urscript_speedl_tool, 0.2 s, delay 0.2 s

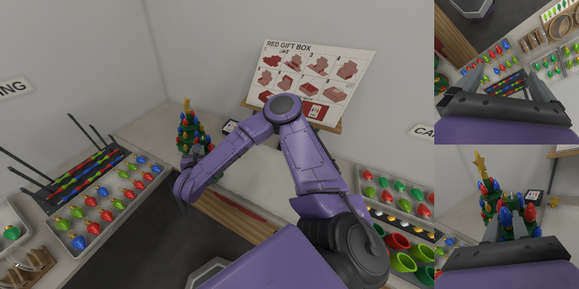R -80 454 411, 1 26 97, 100 0 -1, 27. L -553 287 108, 1 100 0, -96 0 -27, 94. Base. Head -28 46. Camera 711, 0 72 69, 100 0 0

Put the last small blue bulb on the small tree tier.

speedl(in_tool([-0.026, -0.002, 0.006, 0.00, 0.00, 0.00]), a=5) # right
rq_move(194) # right
speedl(in_tool([0.000, 0.000, 0.000, 0.00, 0.00, 0.00]), a=5) # left
rq_move(0) # left
set_base([0.000, 0.000, 0.00])
set_head([0.00, 0.00])
